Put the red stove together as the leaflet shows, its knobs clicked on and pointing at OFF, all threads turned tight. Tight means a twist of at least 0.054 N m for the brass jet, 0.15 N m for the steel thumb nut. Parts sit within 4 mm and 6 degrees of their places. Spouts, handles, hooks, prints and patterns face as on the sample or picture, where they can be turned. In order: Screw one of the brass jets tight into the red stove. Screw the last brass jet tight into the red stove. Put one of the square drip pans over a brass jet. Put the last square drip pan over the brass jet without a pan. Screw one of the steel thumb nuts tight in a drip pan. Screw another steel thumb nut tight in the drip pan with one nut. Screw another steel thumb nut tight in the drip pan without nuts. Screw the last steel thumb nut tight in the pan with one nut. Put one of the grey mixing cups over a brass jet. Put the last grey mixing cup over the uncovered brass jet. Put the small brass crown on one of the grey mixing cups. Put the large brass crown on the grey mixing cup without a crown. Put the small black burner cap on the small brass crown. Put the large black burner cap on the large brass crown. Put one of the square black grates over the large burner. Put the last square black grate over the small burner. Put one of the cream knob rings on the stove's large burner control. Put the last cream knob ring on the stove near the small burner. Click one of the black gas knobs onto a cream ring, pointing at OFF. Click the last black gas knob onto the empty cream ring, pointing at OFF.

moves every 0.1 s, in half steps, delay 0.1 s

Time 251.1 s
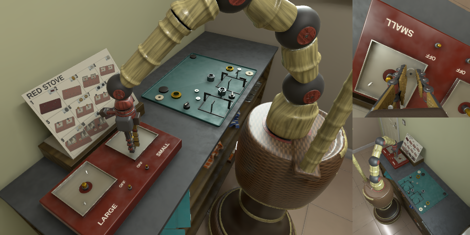C543 R453677400499600500492500400022e534540409

R503506501
R503506501
R502504503
hold
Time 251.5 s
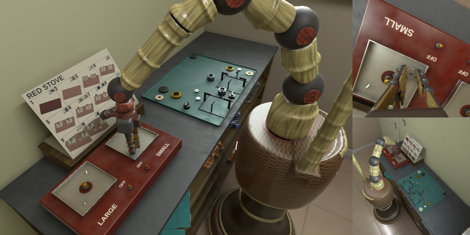C543 R453679400499600500492500400022e533541409

R504500502
hold
hold
R504500502500546500500
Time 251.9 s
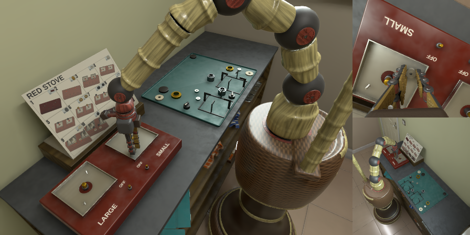C543 R453679400499600500492500400022e533541409

R504500502500594500500
R504500502500616500500
R504500502500618500500
R504500502500618500500
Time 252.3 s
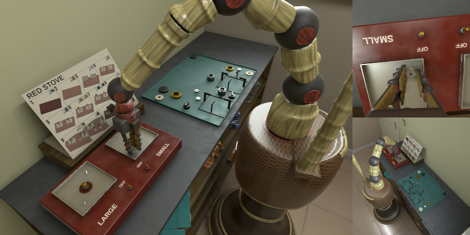C543 R452679400499600500435499424022e533541409

R504498502500618500500
R504498502500618500500
R504498502500618500500
R504498502500616500500
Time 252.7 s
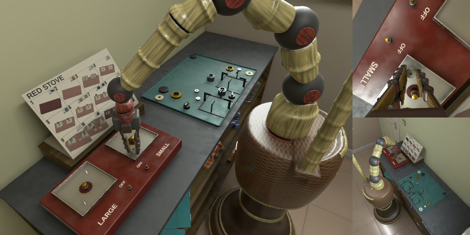C543 R452679401499600500400499500022e533541409

R504498502500616500500
R505498501500616500500
R505498501500616500500
R504498500500616500500
